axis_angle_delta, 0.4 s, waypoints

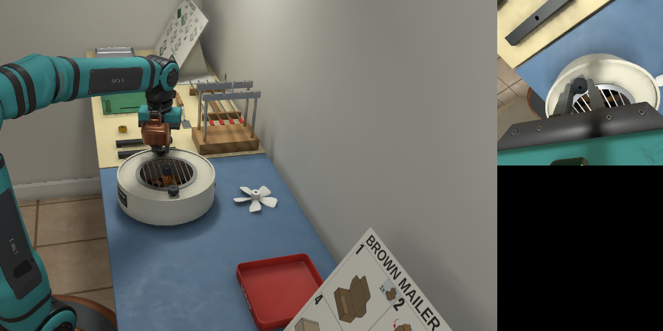R 287 416 110, 0 0 -100, 100 3 0, 27. Camera 504 -802 837, 2 85 -53, 100 2 8

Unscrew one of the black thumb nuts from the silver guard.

position: -0.1 0.0 0.0; rotation: 0.00 0.00 1.00 59.2; gripper: 1.7
